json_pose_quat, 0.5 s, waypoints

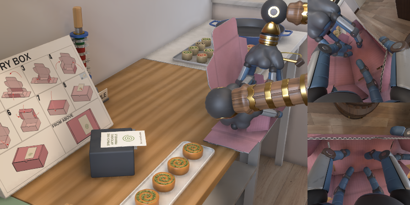R 516 -98 34, 4 21 -98, 69 70 18, 67, tips 0 -50 182, 37 0 179, 0 37 179, -36 0 179. L 512 1 44, 2 -90 -44, -100 -2 0, 162, tips 0 92 182, 59 0 179, 0 -89 180, -1 0 172. Base. Camera 158 1192 647, 45 -78 -43, -87 -50 -1
{"right": {"position": [0.516, -0.098, 0.034], "rotation": [0.022, -0.373, -0.922, -0.105], "gripper": 0.067, "thumb": [0.000, -0.050, 0.182], "index": [0.037, 0.000, 0.179], "middle": [0.000, 0.037, 0.179], "ring": [-0.036, 0.000, 0.179]}, "left": {"position": [0.512, 0.001, 0.044], "rotation": [0.371, 0.606, -0.593, 0.378], "gripper": 0.162, "thumb": [0.000, 0.092, 0.182], "index": [0.059, 0.000, 0.179], "middle": [0.000, -0.089, 0.180], "ring": [-0.001, 0.000, 0.172]}, "base": [0.000, 0.000, 0.000]}

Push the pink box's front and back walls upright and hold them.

{"right": {"position": [0.502, -0.148, 0.096], "rotation": [0.004, -0.376, -0.918, -0.125], "gripper": 0.055, "thumb": [0.000, -0.037, 0.179], "index": [0.037, 0.000, 0.178], "ring": [-0.037, 0.000, 0.179]}, "left": {"rotation": [0.370, 0.607, -0.593, 0.378], "gripper": 0.146, "thumb": [0.000, 0.091, 0.182], "index": [0.060, 0.000, 0.179], "middle": [-0.001, -0.085, 0.180]}}
